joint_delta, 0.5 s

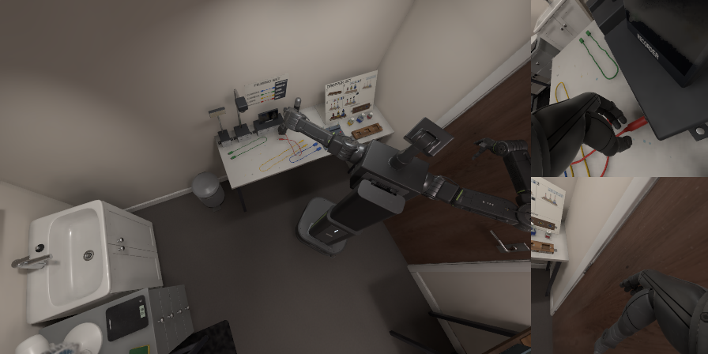R joints 30 117 -13 126 102 -59 32, 399 -365 1265, 0 0 -100, 100 0 0, 81, tips 13 -10 103, 18 89 104, 3 90 105, -11 90 102, -24 88 86. L joints 67 84 -113 71 92 -58 142, 295 635 862, 31 -16 -94, 83 -44 35, 19, tips 12 -23 104, 20 -55 105, 5 -55 105, -8 -34 54, -18 -33 48. Torso joints 832. Base. Camera -614 302 2239, 35 18 -92, 48 -88 1

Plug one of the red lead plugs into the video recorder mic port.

L499499500499501501500489t500495500i500506500m500508500r500500501l501500501
